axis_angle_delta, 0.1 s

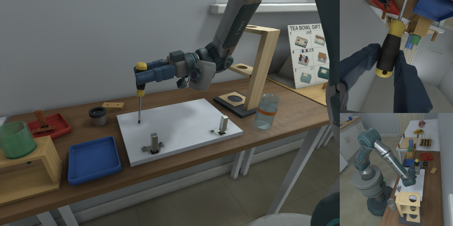R 558 31 182, 18 97 -15, -98 18 -2, 33. Base. Camera 88 210 378, 73 -43 -53, -50 -86 1

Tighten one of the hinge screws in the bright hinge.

position: -0.1 0.0 -1.3; rotation: -0.96 0.27 0.00 11.7; gripper: 2.8
base: 0.0 0.0 0.0
